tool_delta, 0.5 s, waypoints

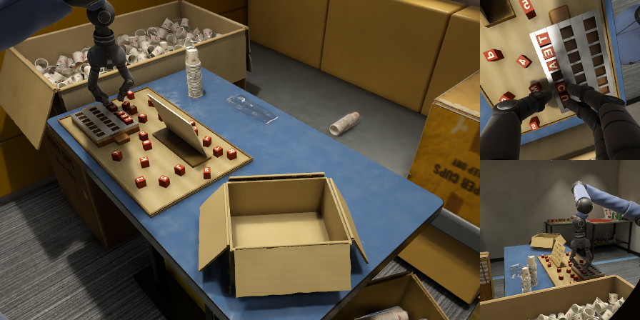R -412 655 1159, -7 100 -3, -95 -7 -31, 25, tips 0 -25 177, 15 22 178, -15 22 178. Base. Camera 1492, 0 62 78, 100 0 0

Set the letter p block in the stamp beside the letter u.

R546398505505513436499t500501500i500500500m500500500 B500500500
